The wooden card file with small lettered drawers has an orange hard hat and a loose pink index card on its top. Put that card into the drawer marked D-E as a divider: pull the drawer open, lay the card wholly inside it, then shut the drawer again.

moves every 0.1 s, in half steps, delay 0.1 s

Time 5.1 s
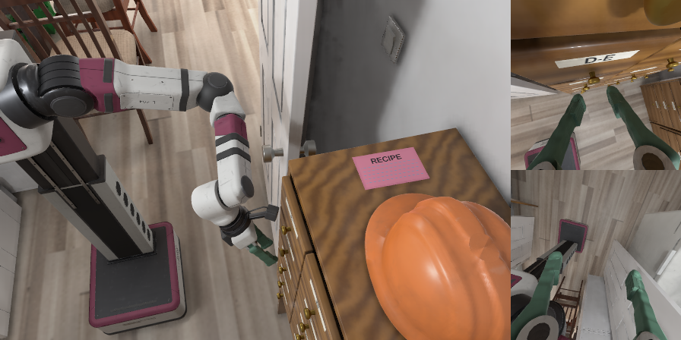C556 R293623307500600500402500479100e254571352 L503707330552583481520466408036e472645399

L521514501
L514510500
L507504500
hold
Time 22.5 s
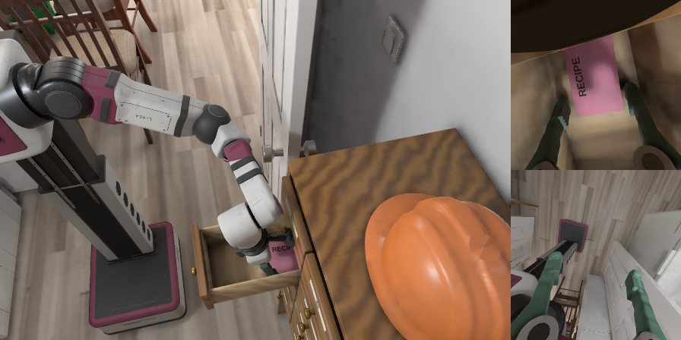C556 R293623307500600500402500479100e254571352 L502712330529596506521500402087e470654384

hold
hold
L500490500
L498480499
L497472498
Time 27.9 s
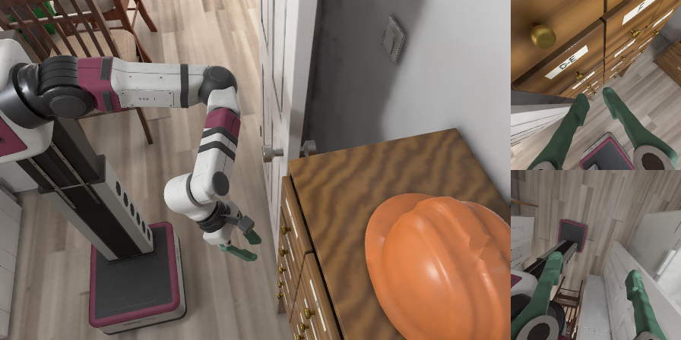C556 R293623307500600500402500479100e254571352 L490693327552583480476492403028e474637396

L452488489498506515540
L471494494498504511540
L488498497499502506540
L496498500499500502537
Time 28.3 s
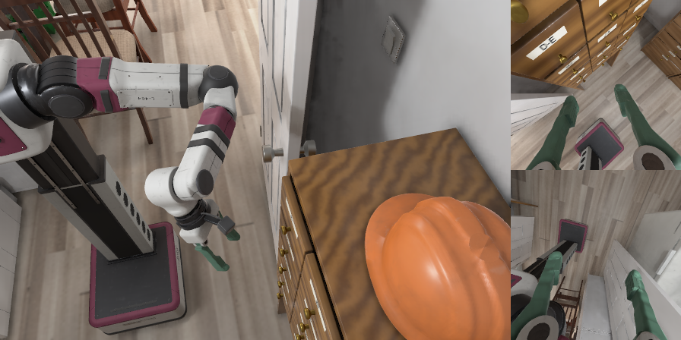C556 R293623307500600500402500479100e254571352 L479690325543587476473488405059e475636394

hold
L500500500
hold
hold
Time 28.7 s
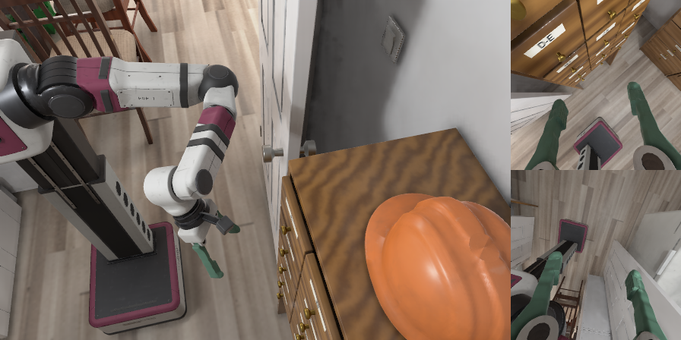C556 R293623307500600500402500479100e254571352 L478690324541588476473487405099e475635394

hold
hold
hold
hold
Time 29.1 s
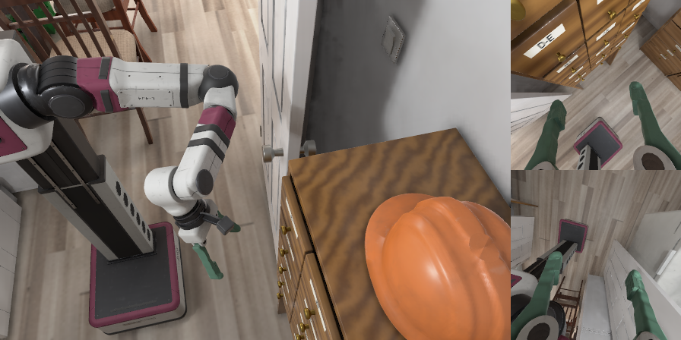C556 R293623307500600500402500479100e254571352 L478690324541588476473487405100e475635394

hold
hold
hold
hold
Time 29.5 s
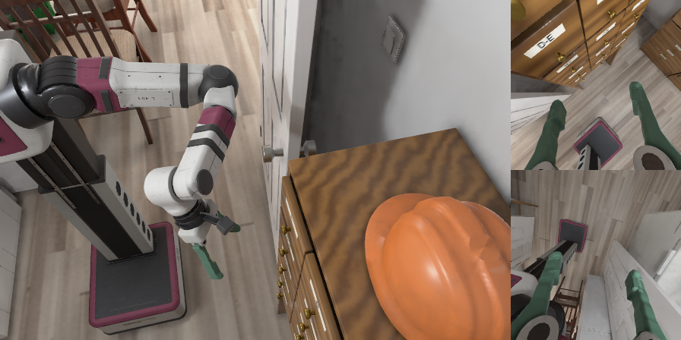C556 R293623307500600500402500479100e254571352 L478690324541588476473487405100e475635394

done
